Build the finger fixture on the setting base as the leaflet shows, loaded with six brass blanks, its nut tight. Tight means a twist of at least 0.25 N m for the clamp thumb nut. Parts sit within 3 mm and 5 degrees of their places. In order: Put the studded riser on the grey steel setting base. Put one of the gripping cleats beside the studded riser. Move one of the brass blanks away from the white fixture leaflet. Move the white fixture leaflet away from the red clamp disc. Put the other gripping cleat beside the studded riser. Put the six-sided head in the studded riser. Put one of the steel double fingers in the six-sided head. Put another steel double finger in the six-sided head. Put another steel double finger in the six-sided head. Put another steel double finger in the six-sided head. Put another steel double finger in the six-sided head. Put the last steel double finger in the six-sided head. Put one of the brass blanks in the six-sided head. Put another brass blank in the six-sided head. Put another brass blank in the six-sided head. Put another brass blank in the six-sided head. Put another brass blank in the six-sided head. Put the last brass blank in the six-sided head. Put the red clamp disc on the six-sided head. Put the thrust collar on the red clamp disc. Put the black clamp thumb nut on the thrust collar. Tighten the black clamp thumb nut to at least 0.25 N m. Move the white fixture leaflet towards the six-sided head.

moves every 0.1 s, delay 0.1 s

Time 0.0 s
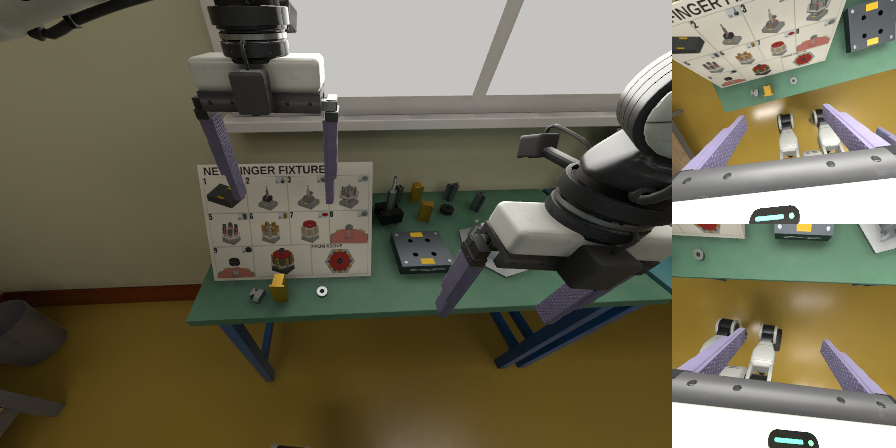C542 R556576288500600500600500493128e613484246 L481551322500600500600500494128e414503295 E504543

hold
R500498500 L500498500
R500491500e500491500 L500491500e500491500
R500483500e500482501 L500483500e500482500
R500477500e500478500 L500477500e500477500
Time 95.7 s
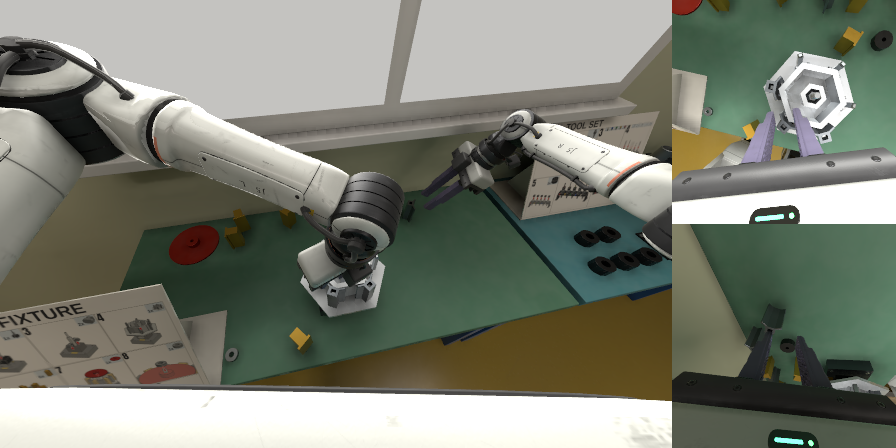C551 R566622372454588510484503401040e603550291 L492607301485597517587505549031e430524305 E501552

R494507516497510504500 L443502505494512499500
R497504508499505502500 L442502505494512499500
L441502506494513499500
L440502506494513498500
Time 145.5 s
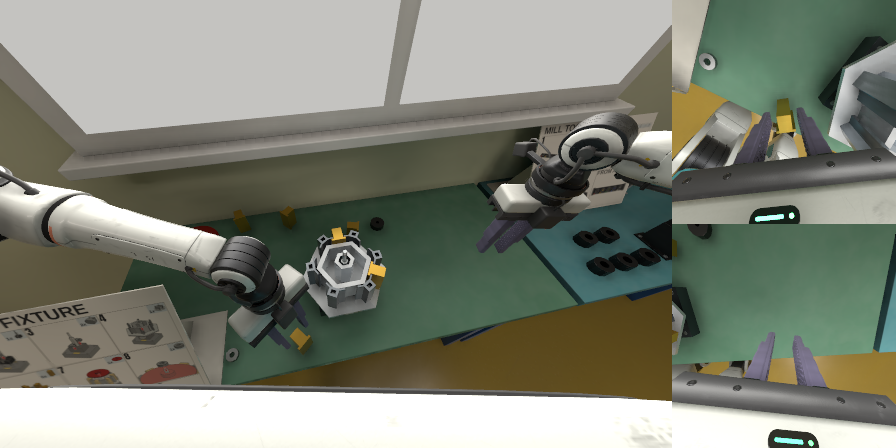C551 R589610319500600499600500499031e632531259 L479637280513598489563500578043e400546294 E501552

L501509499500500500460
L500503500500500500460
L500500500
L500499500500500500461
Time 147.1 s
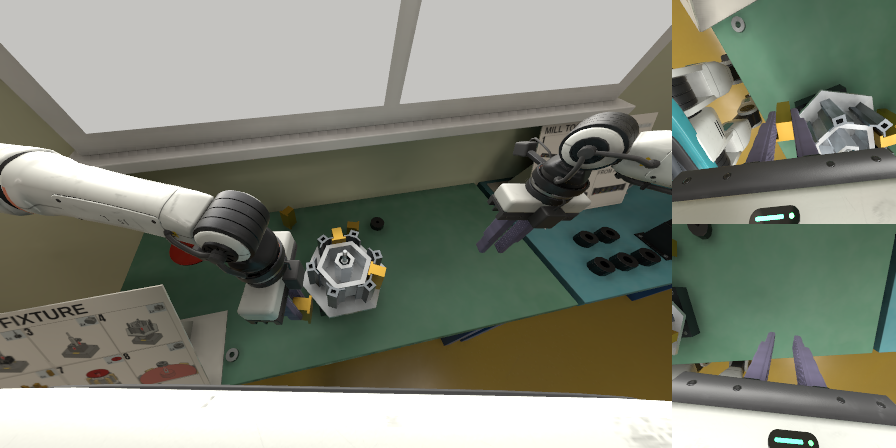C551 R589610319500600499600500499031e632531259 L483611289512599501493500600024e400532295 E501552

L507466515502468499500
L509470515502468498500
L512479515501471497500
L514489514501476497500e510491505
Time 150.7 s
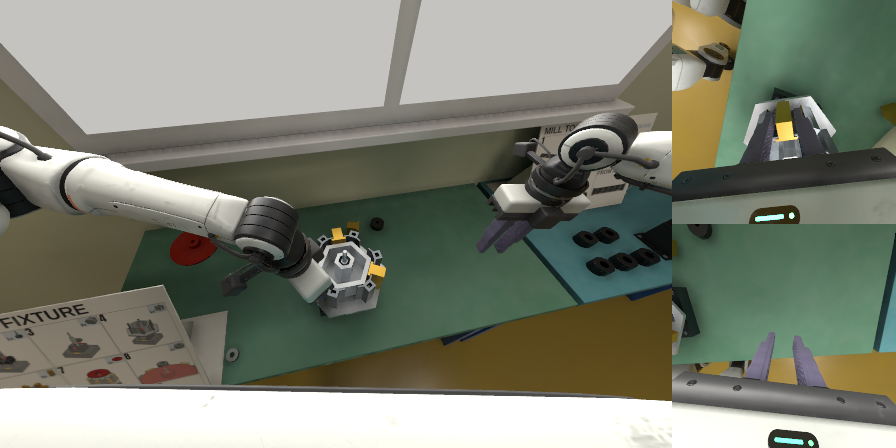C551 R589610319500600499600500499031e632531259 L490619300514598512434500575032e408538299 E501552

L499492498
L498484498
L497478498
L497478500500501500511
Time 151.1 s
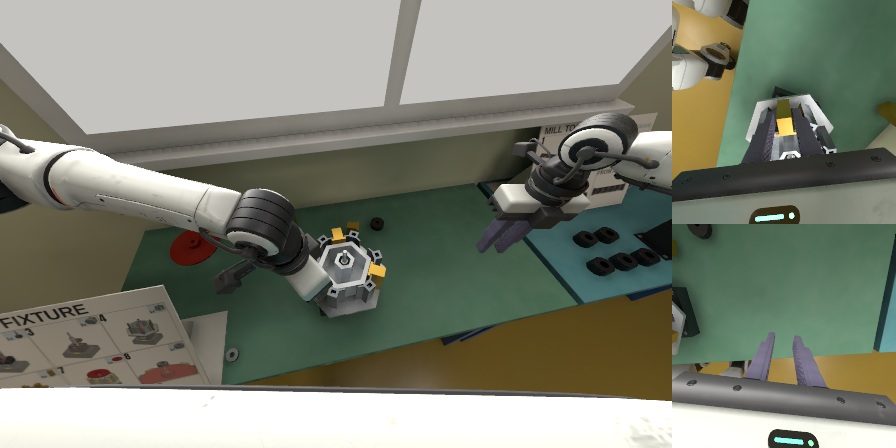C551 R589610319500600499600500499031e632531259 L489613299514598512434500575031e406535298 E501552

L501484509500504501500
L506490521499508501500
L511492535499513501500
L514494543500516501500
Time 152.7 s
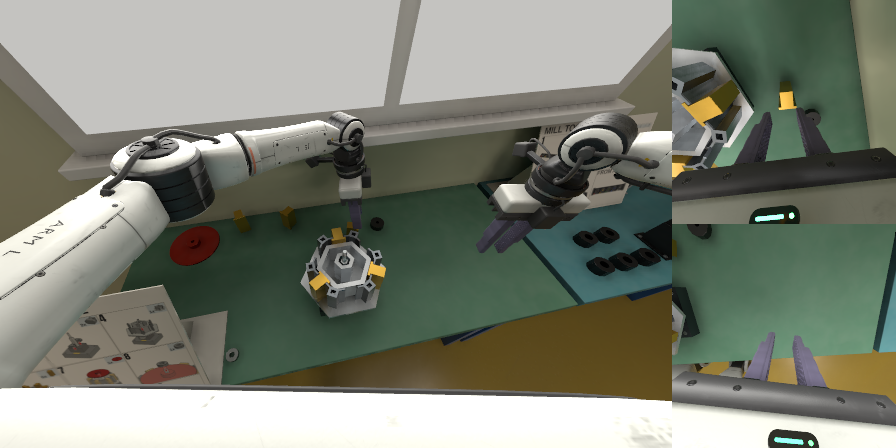C551 R589610319500600499600500499031e632531259 L517627354517598497511501599042e452547304 E501552

L501507503501501500500
L500502501
hold
hold
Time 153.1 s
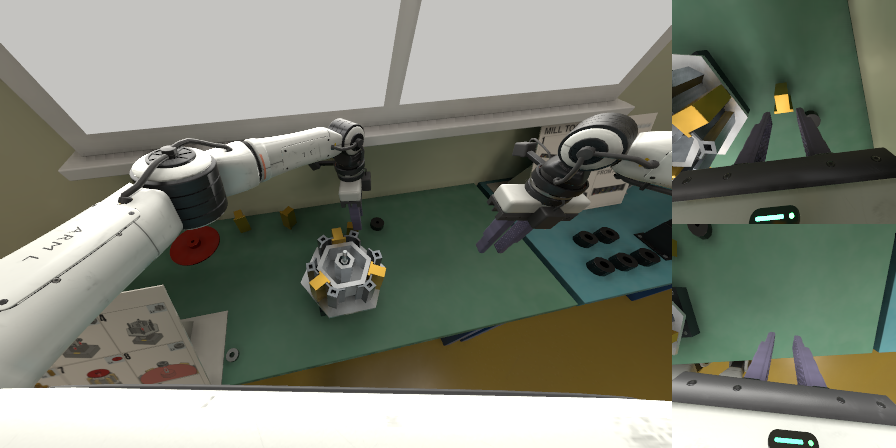C551 R589610319500600499600500499031e632531259 L517629355517598498512500599042e453548304 E501552

L497506501
L493513502
L490520502500501500500
L488523502
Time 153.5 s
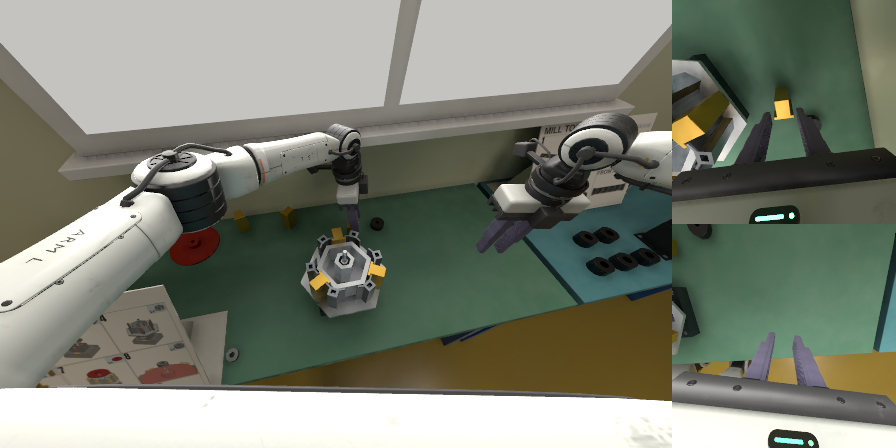C551 R589610319500600499600500499031e632531259 L515634355517598498512500599042e453551304 E501552

L489521501
L492515501501500500460
L497508500500500500460
L500502500500500500460
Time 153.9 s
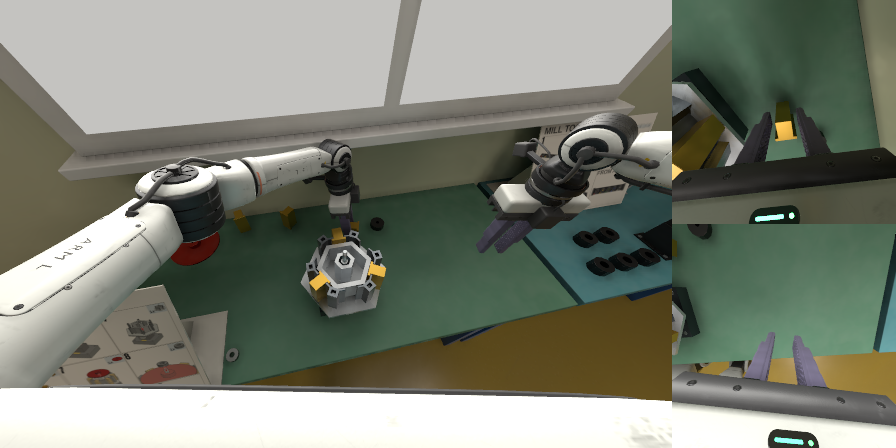C551 R589610319500600499600500499031e632531259 L511641356517599498512500599042e451555303 E501552

hold
L500500500500500500476
hold
L500498500
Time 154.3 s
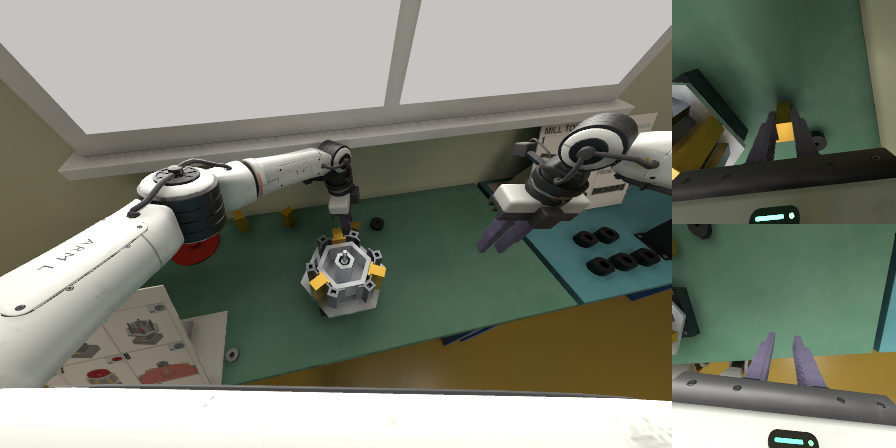C551 R589610319500600499600500499031e632531259 L511641355517598498512500599024e451555303 E501552

L501492499500499500500
L503483498500497500500
L506470495501492499500
L507460489501485499500
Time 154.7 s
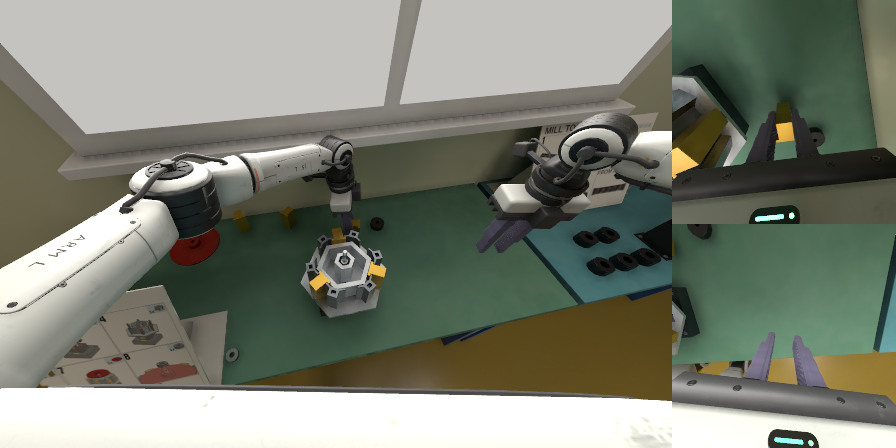C551 R589610319500600499600500499031e632531259 L513634354517599499506499600024e448551304 E501552

L508455484500479499500
L509455480500475499500
L509456478500472499500e486470503
L509457477500471498500e489468502
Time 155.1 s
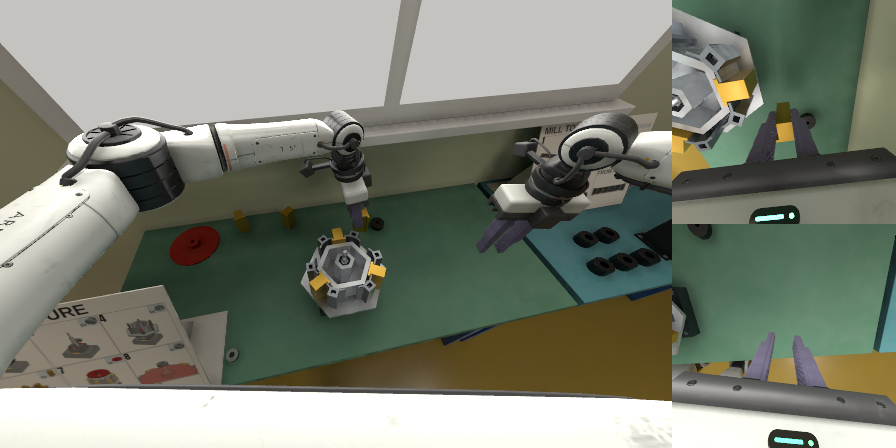C551 R589610319500600499600500499031e632531259 L516615346517598507470498595024e439539306 E501552

L507459476500471498500e491473500
L506463474500472498500e493478499
L503470473500473498500e496481499
L500479470498474498500e495482498
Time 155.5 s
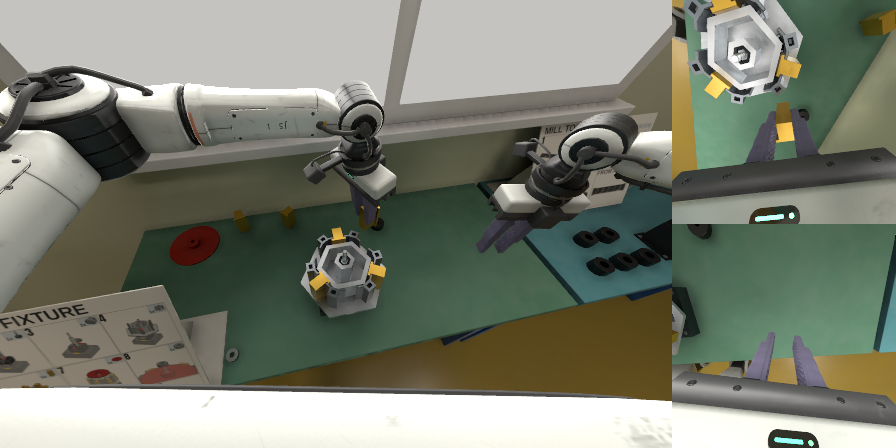C551 R589610319500600499600500499031e632531259 L519600335515598515433499574024e436528306 E501552

L496488465497473499500
L493493460497471500500
L492496457498470500500
L491498456498470500500
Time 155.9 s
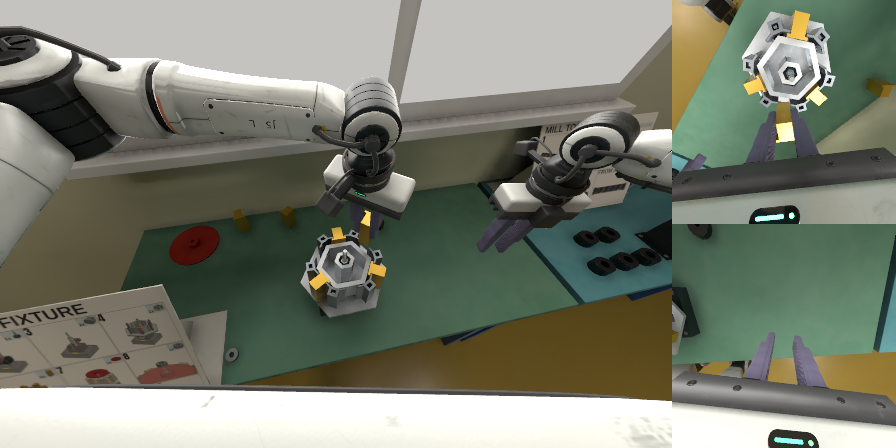C551 R589609319500600499600500499031e632531259 L516596318509598517408501539024e436522305 E501552

L491500457498471501500
L491500460499472501500
L491501463500474501500
L491503468500477500500
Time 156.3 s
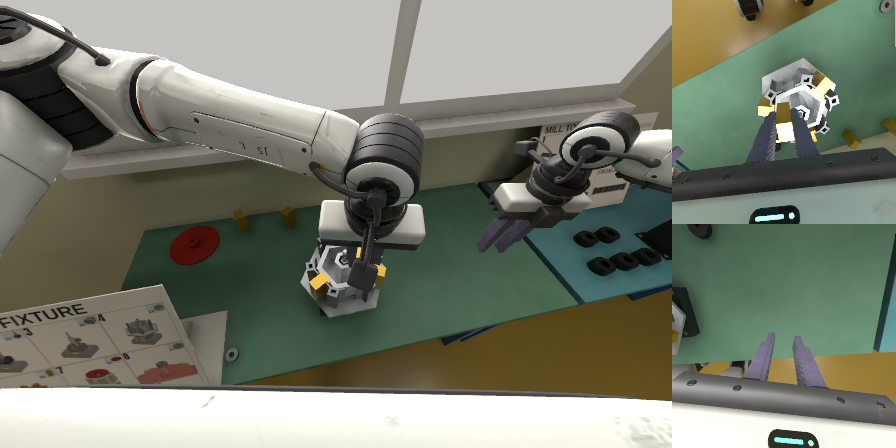C551 R589609319500600499600500499031e632531259 L512597300500598517400500498024e439519305 E501552

L493504477500484500500
L496504486500490501500
L498503493500495501500
hold
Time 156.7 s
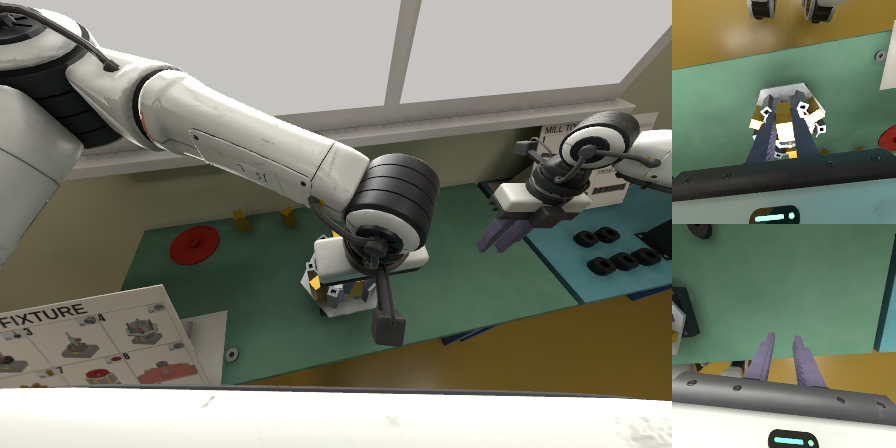C551 R589609319500600499600500499031e632531259 L510599293496598517402500481024e442519305 E501552

hold
hold
L501500500
L502502500501499500500
L501504500
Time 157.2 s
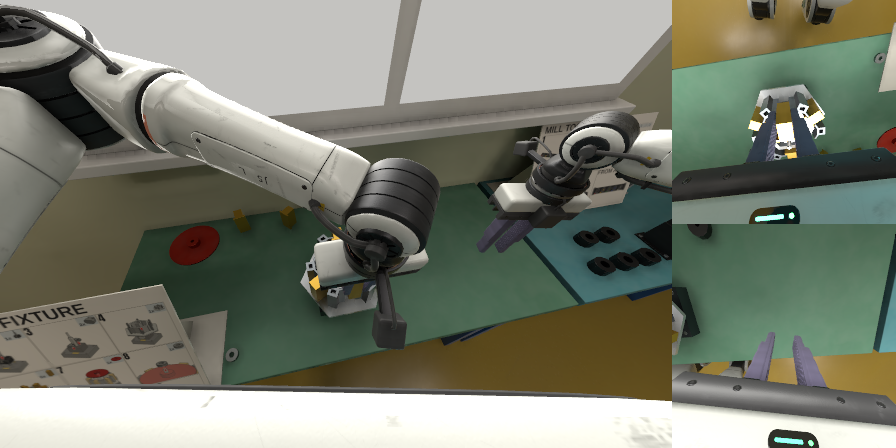C551 R589609319500600499600500499031e632531259 L510600293497598517402500480024e443520305 E501552

L500505500
L500506500
L500508500
L500515500
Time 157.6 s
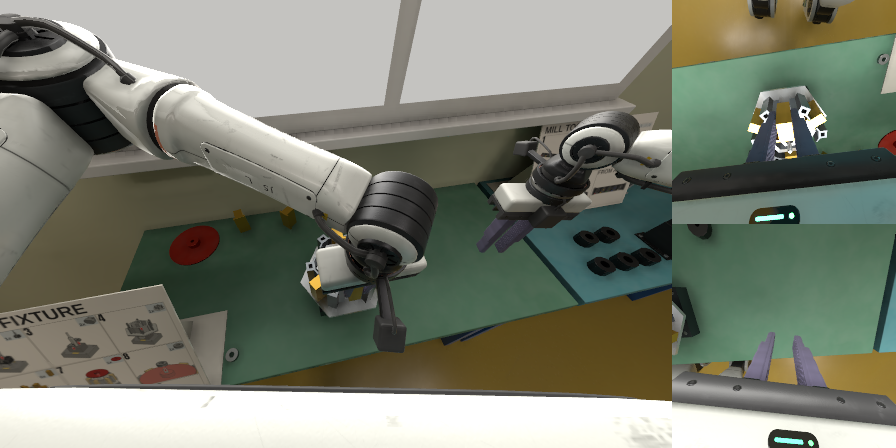C551 R589609319500600499600500499031e632531259 L510603293496598517402500480024e443522305 E501552

L500522499
L500525501
L500523500
L500517500
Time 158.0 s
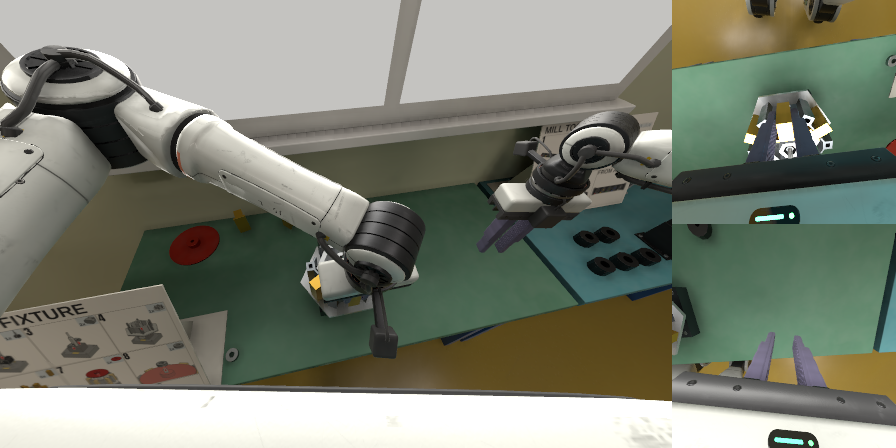C551 R589609319500600499600500499031e632531259 L510613293496598517402500480024e445528306 E501552

L500512500
L500507500
L500504500
hold
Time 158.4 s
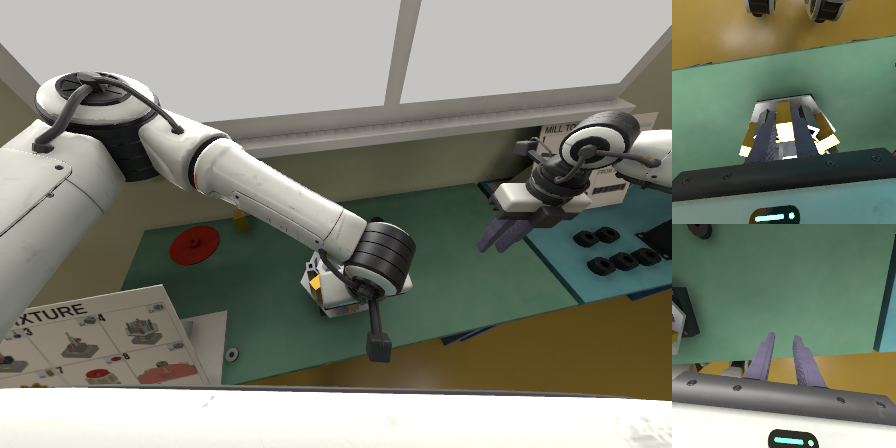C551 R589609319500600499600500499031e632531259 L510619293496598517402500480024e445531306 E501552

hold
L500500500500500500510
L500500500500500500507
hold
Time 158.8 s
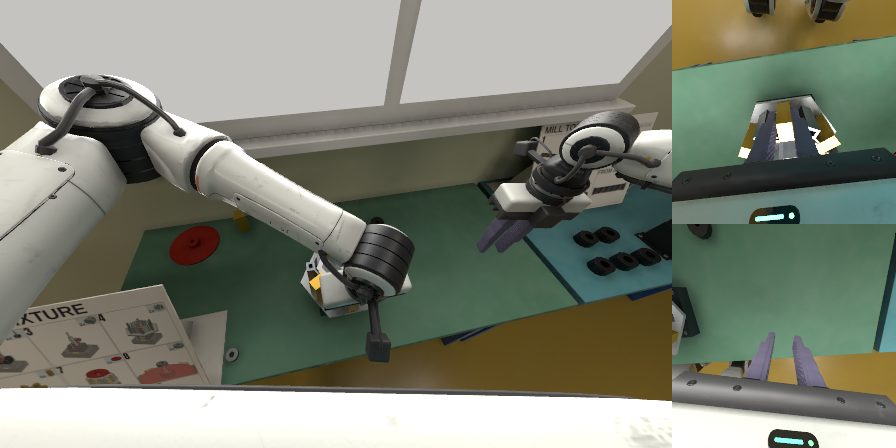C551 R589609319500600500600500499031e632531259 L510619293497598517402500480034e445531306 E501552

hold
L500499500
L500492499
L500484497
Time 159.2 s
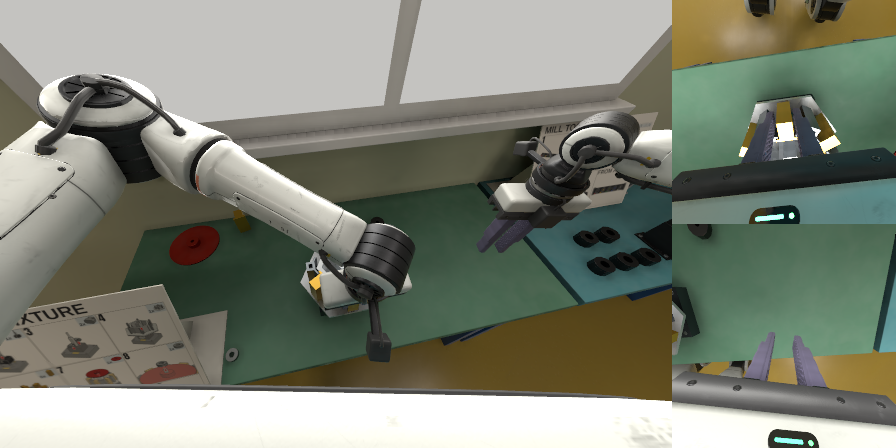C551 R589609319500600499600500499031e632531259 L510618293496598517402500480031e445530306 E501552

L500478496
L499476497500502500511
L493482503501507502500
L486489511501514503500
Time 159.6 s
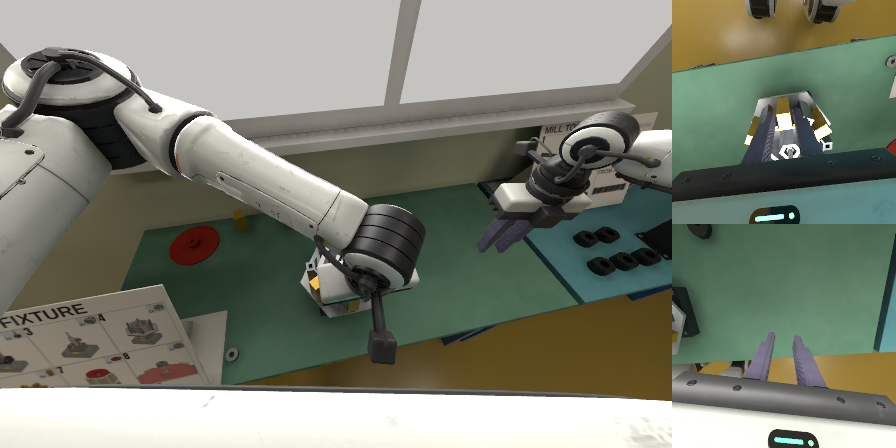C551 R589609319500600499600500499031e632531259 L509609292496598518401499485031e443525306 E501552

L478493519501521505500
L471496525501527507500
L468497527501530509500e469489496
L467498528501531510500e471487494
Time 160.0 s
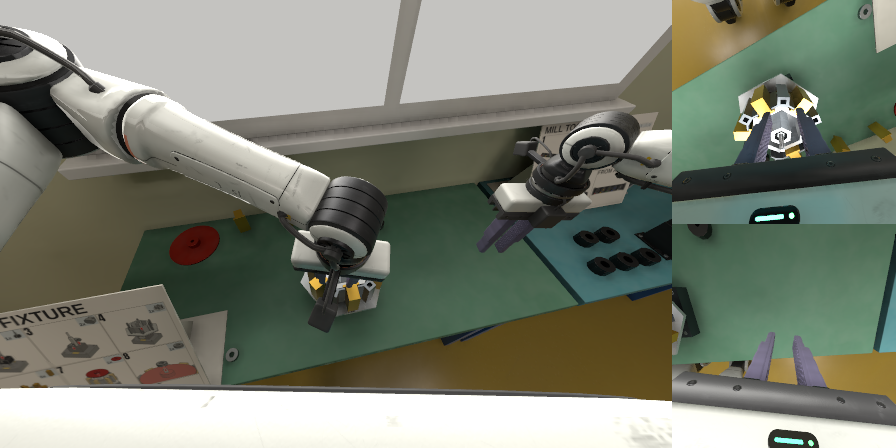C551 R589610319500600499600500499031e632531259 L497607302495598521403490523042e431521305 E501552

L467498529501531510500
L467499528501530510500
L468501527501529510500
L469503526501529510500
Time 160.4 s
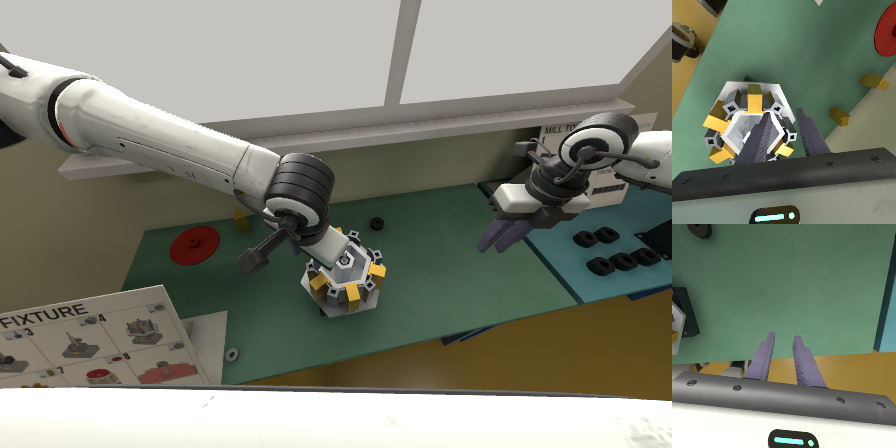C551 R589610319500600499600500499031e632531259 L483606315491596526426476563042e418518301 E501552

L469506527500529511500
L467509528500530512500
L466512529500531513500e482498492
L466513529500532514500e483497492
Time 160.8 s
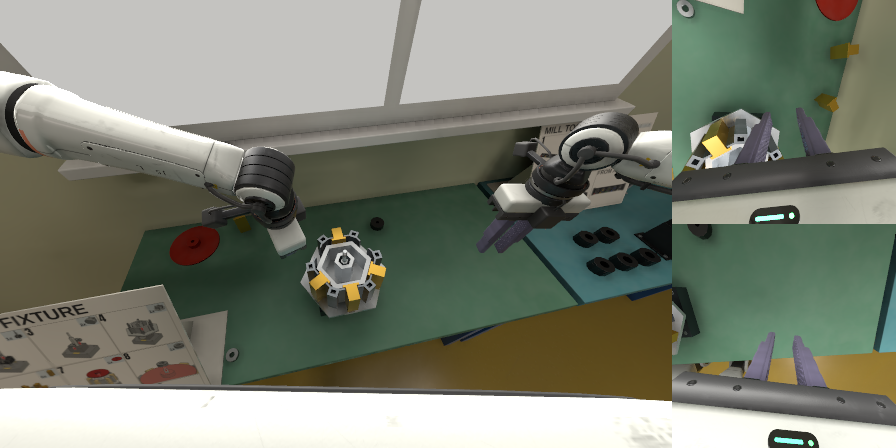C551 R589610319500600500600500499031e632531259 L468610327487594531466467588042e408518297 E501552

L466513529500532514500e484500492
L466513530499531514500e487501493
L466513530499531515500e488502494
L466512529499531516500e486510494
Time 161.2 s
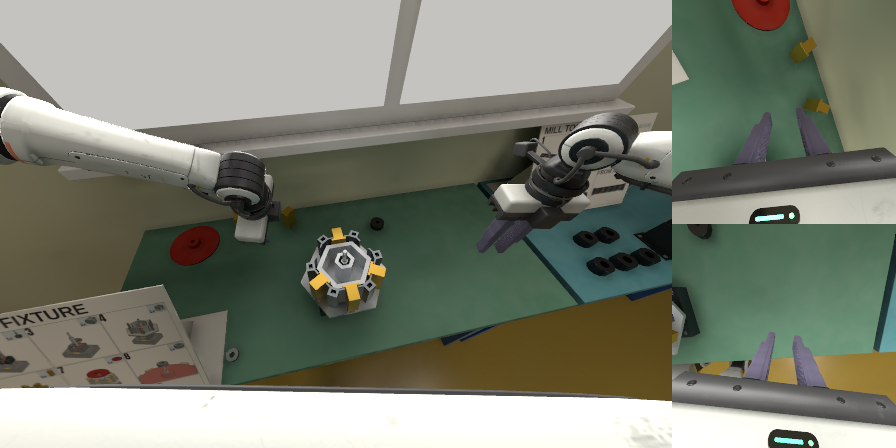C551 R589610319500600500600500499031e632531259 L453616340483591537519466592042e402518294 E501552

L466513528498531516500e483517493
L466513529497531516500e486518494
L466513530497530517500e487518494
L466513529497529517500e488519494
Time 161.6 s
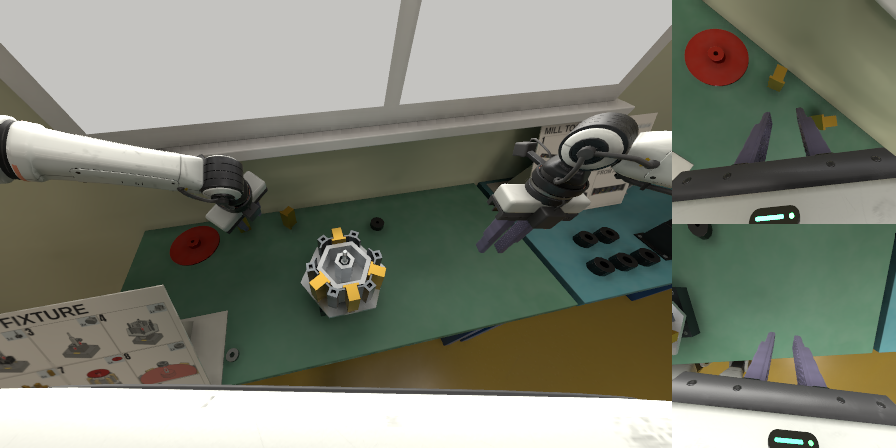C551 R589610319500600500600500499031e632531259 L438622353479589542565481573042e396526292 E501552

L469511528497527515500e491514495
L473509526497523513500e497506498
L480508520498516509500
L489506514499509504500
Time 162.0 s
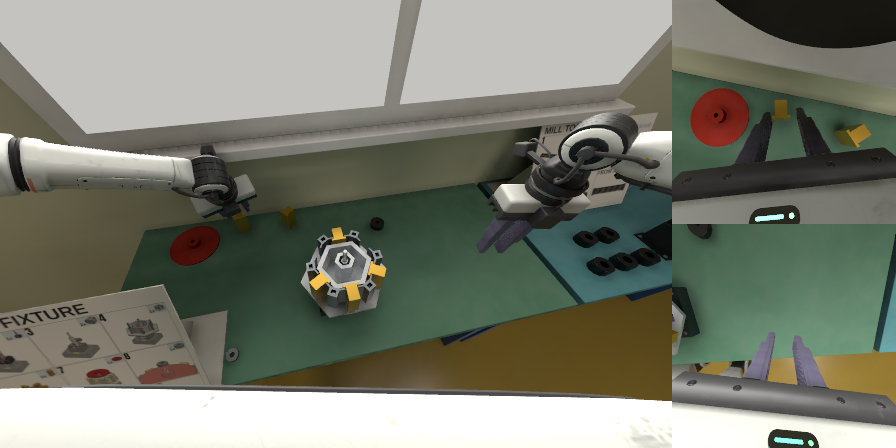C551 R589609319500600499600500499031e632531259 L426626364478586545588498547042e394529290 E501552

L495503506499503501500
hold
L500500501
hold
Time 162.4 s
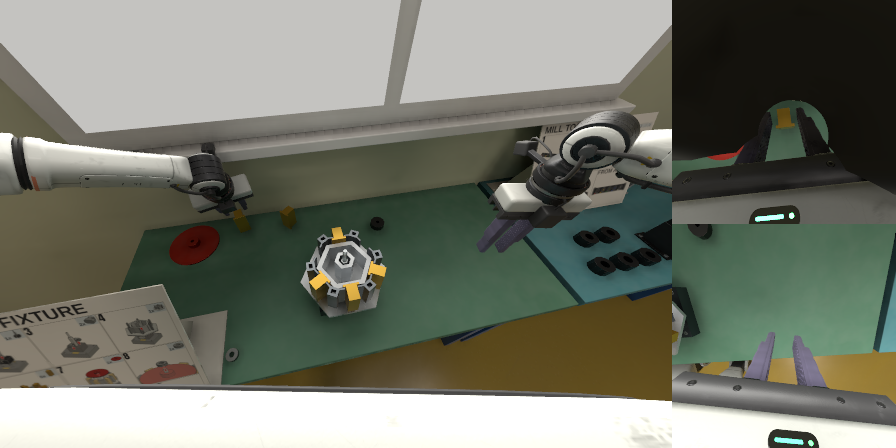C551 R589609319500600500600500499031e632531259 L425627366478587545589499545042e394530291 E501552

hold
L498506502500501501500
L496513506e501513502
L495519510e502520501
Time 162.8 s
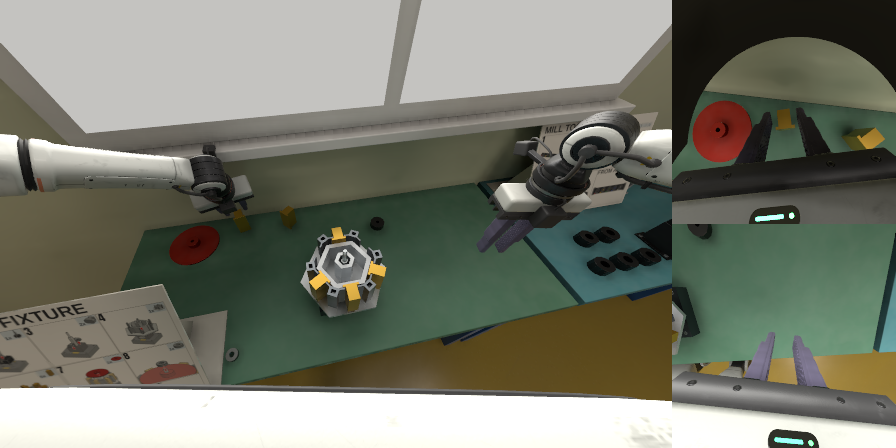C551 R589610319500600499600500499031e632531259 L424631367478587545590500544042e394533291 E501552

L493523511
L495521510
L497514508501500500460
L498507504500500500460
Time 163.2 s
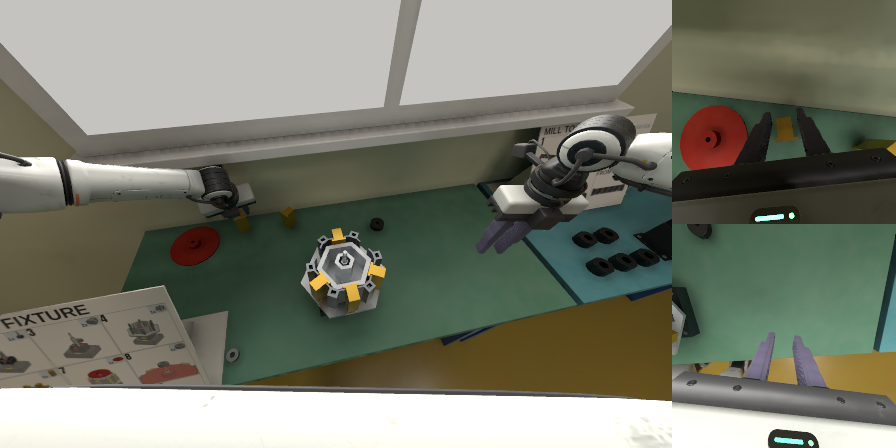C551 R589610319500600499600500499031e632531259 L422640372478586545590500544042e397540293 E501552

L499502501500500500460
hold
L500500500500500500462
hold
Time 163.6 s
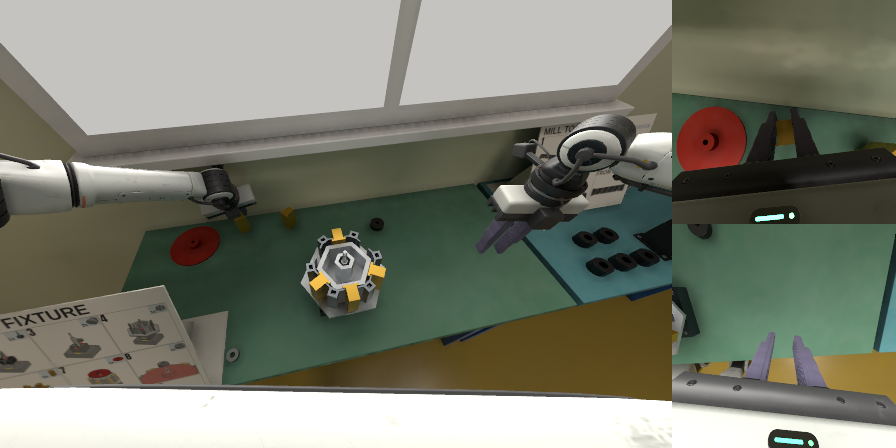C551 R589610319500600499600500499031e632531259 L422640372478587545590500544023e397540293 E501552

L500499499
L502494498
L505487495500498500500
L514479488501495500500
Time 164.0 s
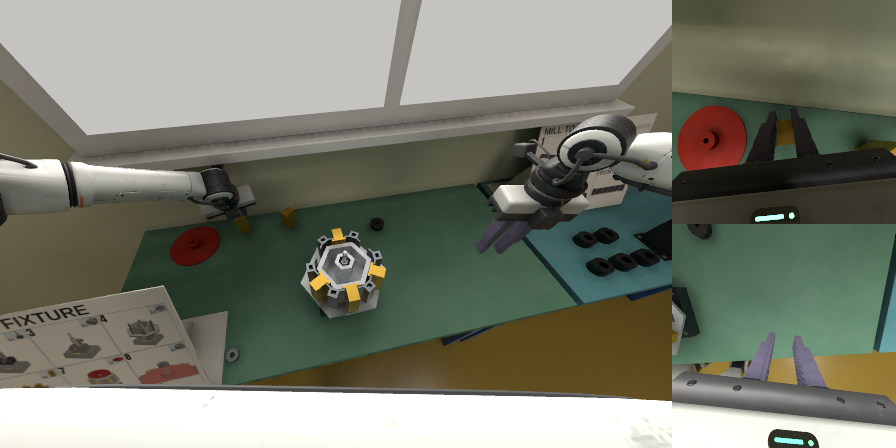C551 R589610319500600499600500499031e632531259 L423638370477587544589500545024e397539292 E501552

L524474478500492500500
L532472471499489500500
L537471468499486499500
L540471466499485499500
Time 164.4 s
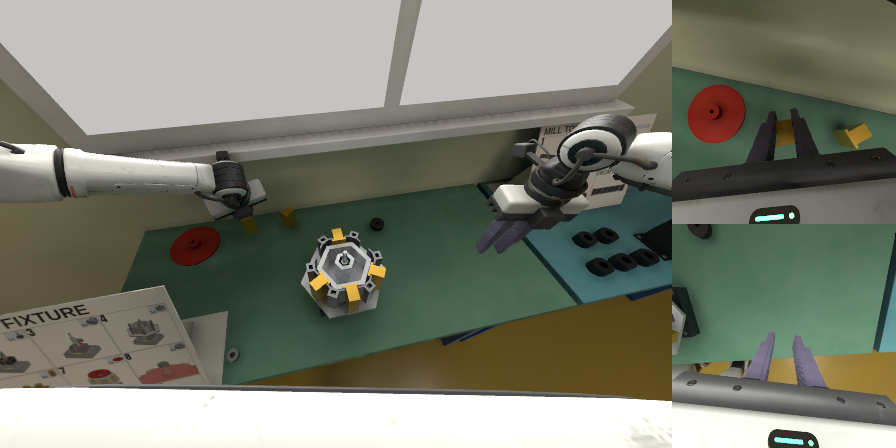C551 R589610319500600499600500499031e632531259 L435627359471587540581500559024e400534295 E501552

L540470467499485499500
L540470467499484499500
L540471467499484500500e533486514
L540471466499484500500
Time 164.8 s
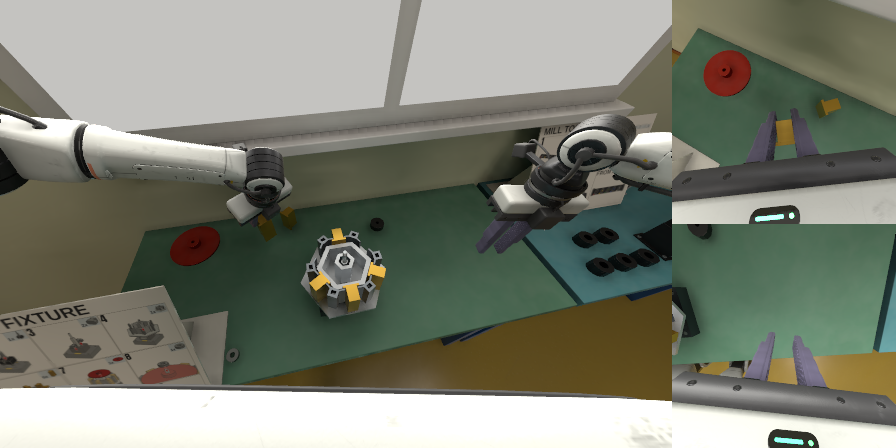C551 R589610319500600499600500499031e632531259 L453615344463588531565501576024e411529300 E501552

L540470466500484500500
L541470467500484501500
L541473467500485501500e544487508
L539478470501486501500e543480504
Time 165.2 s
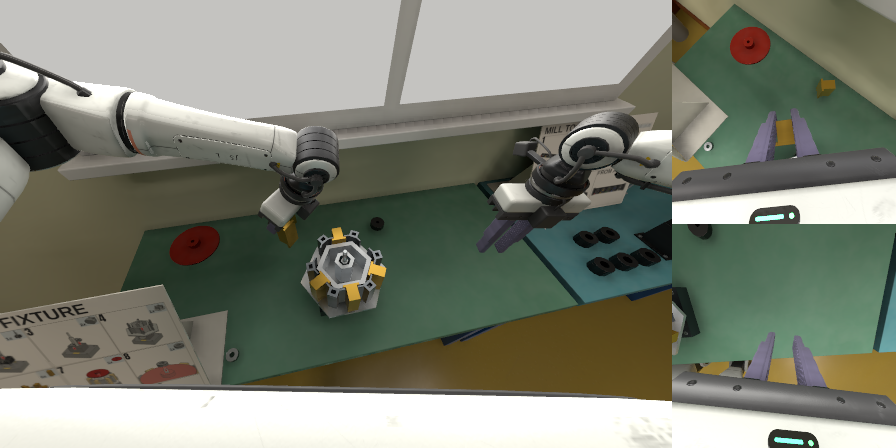C551 R589610319500600499600500499031e632531259 L470603330456587521545501589024e428523305 E501552

L534483475501488500500e541477500
L525491482501491500500e531484498
L516498489501495500500e519495499
L508500495e508500500
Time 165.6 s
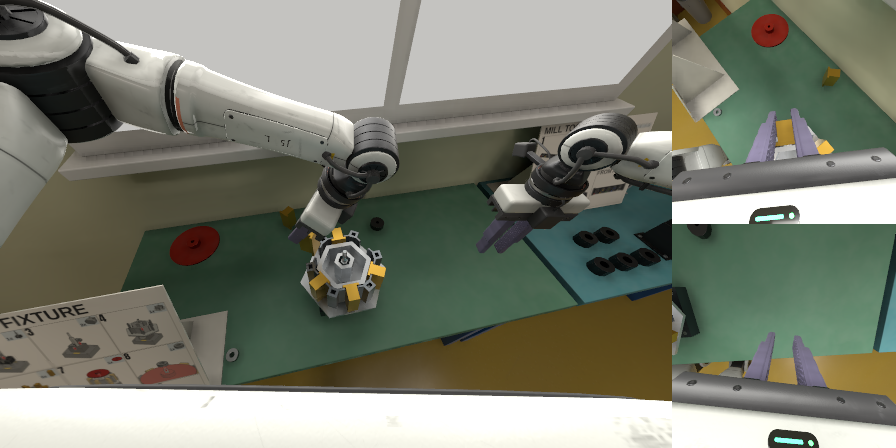C551 R589610319500600499600500499031e632531259 L481599322452586516532500595024e442517305 E501552

Le502500500
hold
hold
L500499501500499499500
L500501501
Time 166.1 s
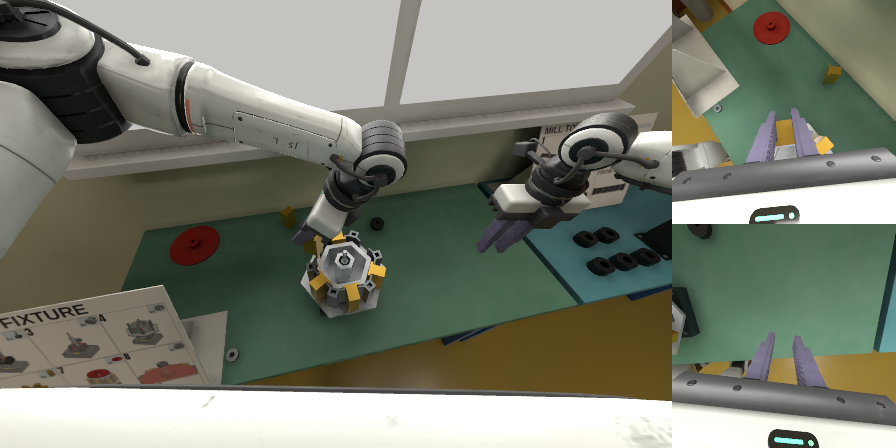C551 R589610319500600499600500499031e632531259 L482599321452587516532500595024e443518305 E501552

L500501500500499499500
L500501500
L501503500
L501505499
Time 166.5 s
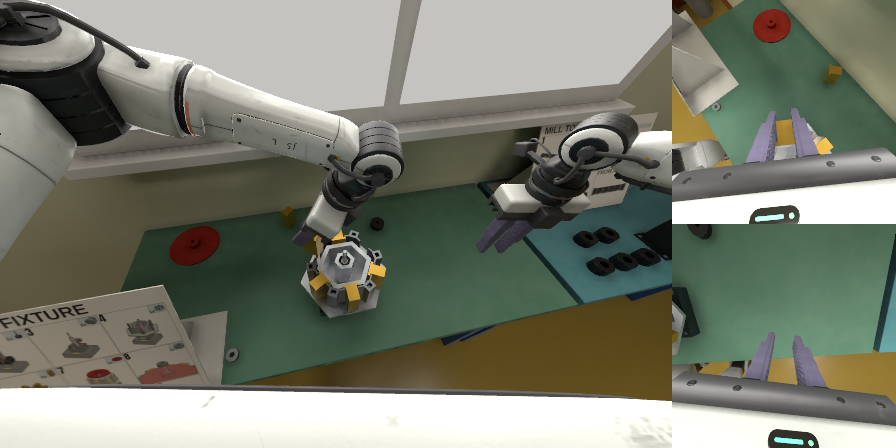C551 R589610319500600499600500499031e632531259 L482600322453587516531500595024e442519305 E501552

L501506499
L500509500
L500516500
L500522500
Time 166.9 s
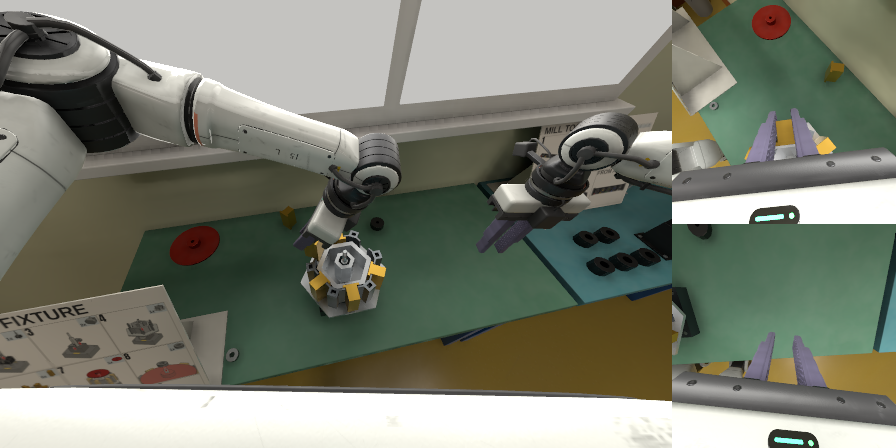C551 R589610319500600499600500499031e632531259 L482606322453587516531500595024e443522305 E501552

L500525500
L500524500
L500518500
L500511500
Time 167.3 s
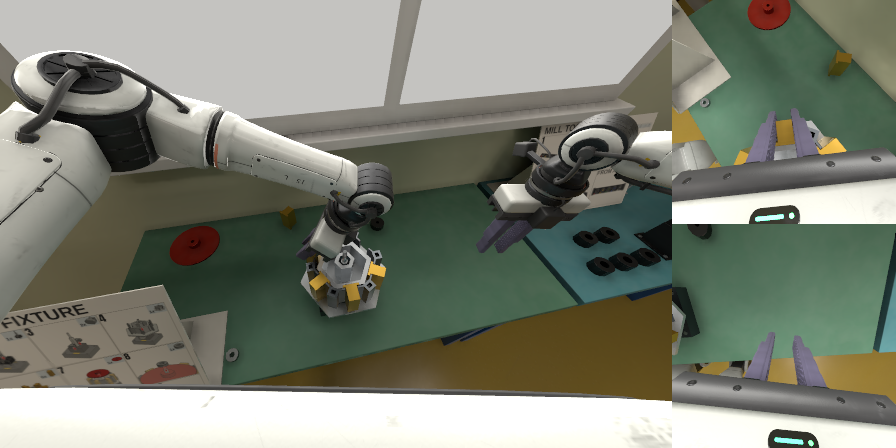C551 R589610319500600499600500499031e632531259 L482616321453587516531500595024e445528306 E501552

L500507500
L500504500
L500501500
hold
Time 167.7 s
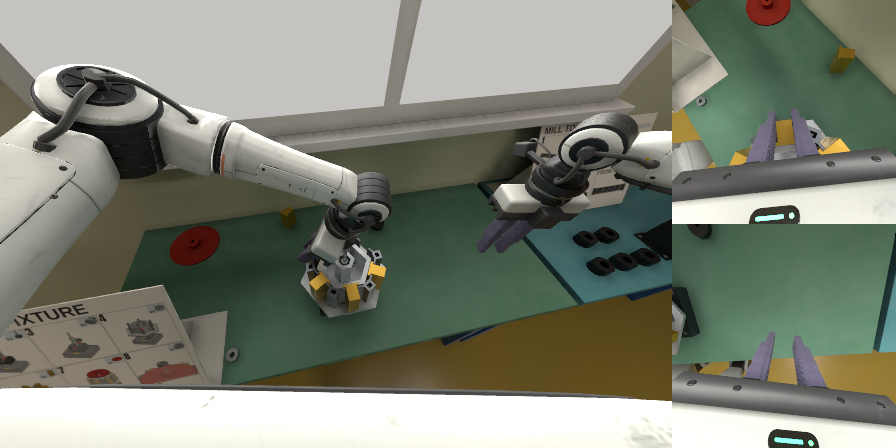C551 R589610319500600499600500499031e632531259 L482619321453587516531500595024e445529306 E501552

hold
L500499500
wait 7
L500500500500500500510
L500500500500500500507
hold
hold
hold
hold
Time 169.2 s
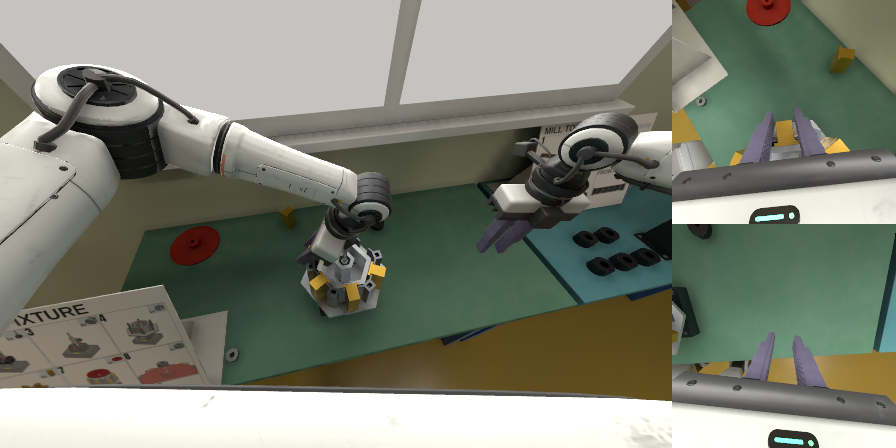C551 R589610319500600499600500499031e632531259 L482619322453587516531500595031e445529306 E501552

L501499499
L504493498
L508486497
L512480496
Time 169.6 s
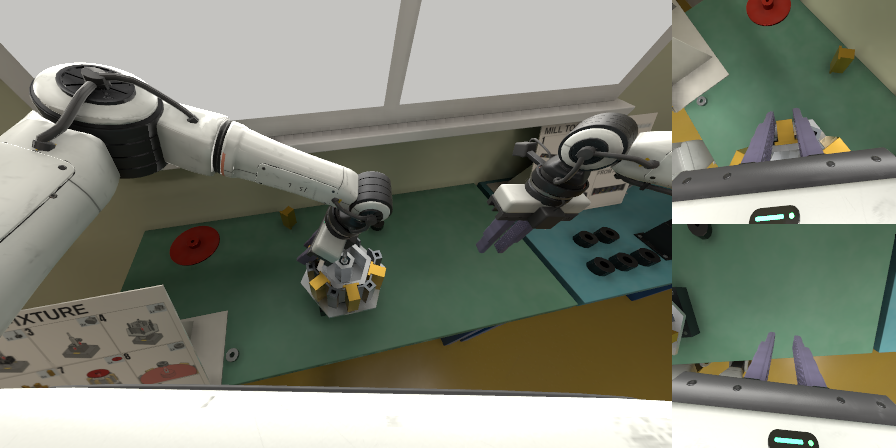C551 R589610319500600499600500499031e632531259 L483616321453587516531500595031e446527306 E501552

L512478497500501500511
L505484502499505498500
L497492508497510497500
L490497517496518495500
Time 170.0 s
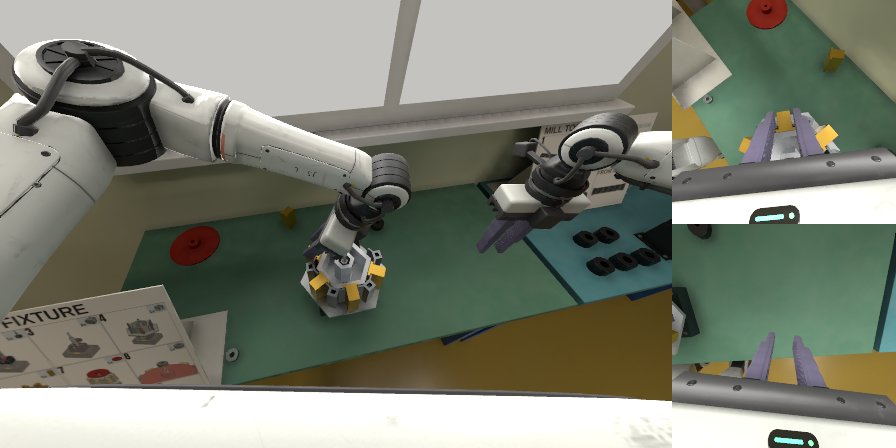C551 R589610319500600499600500499031e632531259 L486609321456588517536500593042e444523306 E501552

L487502523496525494500
L485508527496530493500
L484512529497533493500
L484514530500535493500
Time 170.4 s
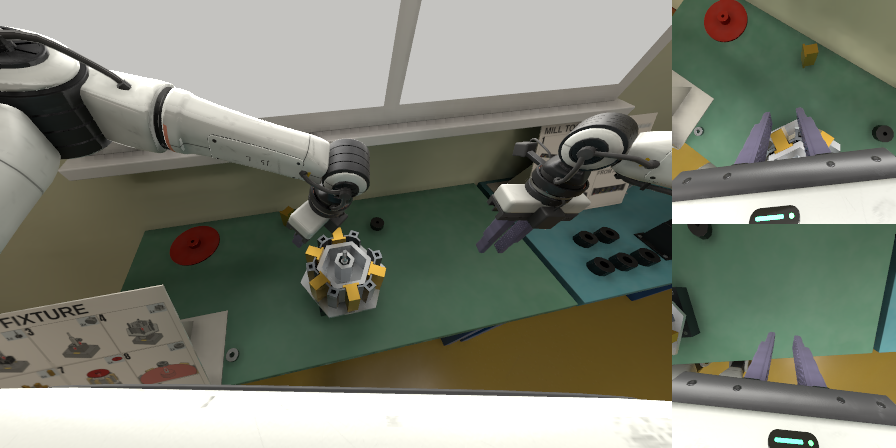C551 R589610319500600500600500499031e632531259 L481611332473593526570500572042e426523304 E501552

L484515529502535494500
L484515529504535496500
L484515529506535497500
L484514529508535497500
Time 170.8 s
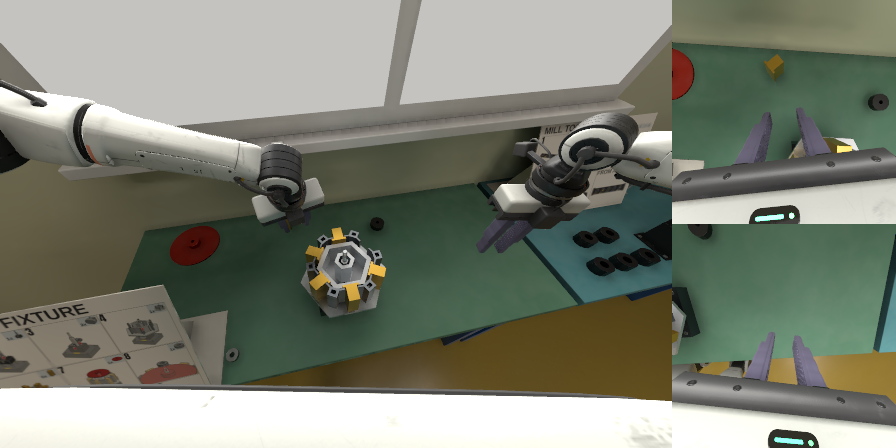C551 R589610319500600500600500499031e632531259 L474617345498593538596492526042e406526298 E501552

L484514530510534498500e467508482
L484514530513534499500e474509484
L485513529515532500500e479508486
L486511527515529500500e483513488
